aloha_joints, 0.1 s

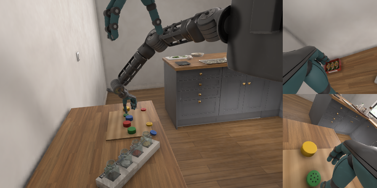R joints 52 78 -104 61 -98 70 -35, 230 -753 52, 0 0 -100, -90 -45 0, 54, tips 15 12 124, 24 81 125, 6 81 125, -10 40 66. L joints 111 14 -78 102 77 -101 85, 455 -59 573, 0 0 -100, -100 0 0, 96, tips 15 12 123, 21 -106 124, 4 -106 125, -13 -107 122. Torso joints 571. Base. Camera 639 349 591, -39 -85 -35, -90 43 -6
[1.944, 0.248, -1.368, 1.785, 1.337, -1.754, 1.488, 1.00, 0.015, 0.012, 0.123, 0.021, -0.106, 0.124, 0.004, -0.106, 0.125, -0.013, -0.107, 0.122, 0.899, 1.364, -1.808, 1.066, -1.704, 1.219, -0.610, 0.56, 0.015, 0.012, 0.124, 0.024, 0.081, 0.125, 0.006, 0.081, 0.125, -0.010, 0.040, 0.066, 0.571, 0.000, 0.000, 0.000]

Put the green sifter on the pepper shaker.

[1.943, 0.248, -1.367, 1.785, 1.337, -1.754, 1.488, 1.00, 0.015, 0.012, 0.123, 0.021, -0.106, 0.124, 0.004, -0.106, 0.125, -0.013, -0.107, 0.122, 0.895, 1.354, -1.807, 1.053, -1.698, 1.219, -0.594, 0.56, 0.015, 0.012, 0.124, 0.024, 0.081, 0.125, 0.006, 0.081, 0.125, -0.010, 0.040, 0.066, 0.571, 0.000, 0.000, 0.000]
